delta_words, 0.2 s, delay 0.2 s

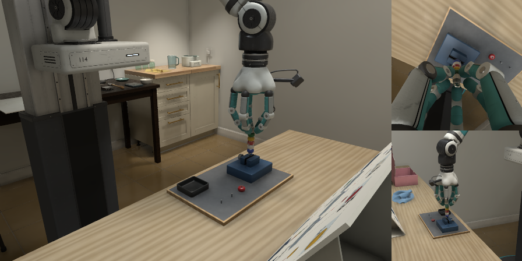R 137 229 688, 0 100 0, -94 0 -34, 21, tips 0 -19 147, 18 -6 146, 11 15 147, -11 15 146, -18 -6 146. Camera 368, -1 33 94, 100 2 0

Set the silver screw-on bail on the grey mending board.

R down 1 cw 37t500499500i501500500m500500500r500501500l500500500
